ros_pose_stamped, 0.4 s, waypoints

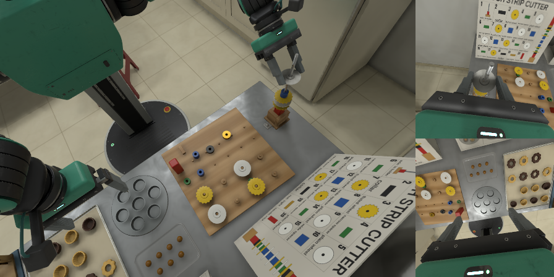R 603 -92 1047, 0 0 -100, 0 -100 0, 110. L 582 455 989, 75 -3 -66, -4 -100 0, 52. Camera 816 95 1457, -42 15 -90, 57 81 -13
right_pose: {position: {x: 0.6029, y: -0.0919, z: 1.0470}, orientation: {x: 1.000, y: 0.000, z: -0.001, w: 0.001}}
right_gripper: {position: 0.1100}
left_pose: {position: {x: 0.5819, y: 0.4554, z: 0.9893}, orientation: {x: 0.911, y: -0.019, z: 0.413, w: 0.006}}
left_gripper: {position: 0.0525}

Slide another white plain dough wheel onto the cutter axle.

right_pose: {position: {x: 0.6032, y: -0.0922, z: 1.0467}, orientation: {x: 1.000, y: 0.000, z: -0.001, w: 0.001}}
left_pose: {position: {x: 0.5817, y: 0.4551, z: 0.9342}, orientation: {x: 0.911, y: -0.019, z: 0.413, w: 0.006}}
left_gripper: {position: 0.0427}
